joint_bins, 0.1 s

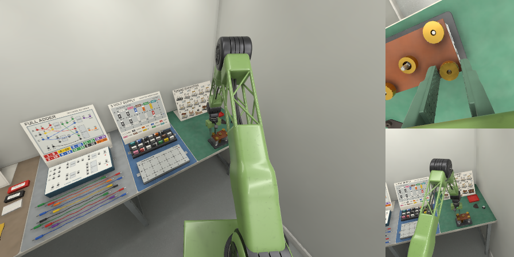R joints -2 54 104 -7 31 167, 824 12 89, -15 -6 -99, -36 93 0, 32. Torso joints 816. Base. Head -1 44. Camera 23 193 919, 72 -1 -69, -2 -100 0

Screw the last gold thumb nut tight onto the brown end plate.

127 127 131 119 123 105 78 128 128 128 128 128 128
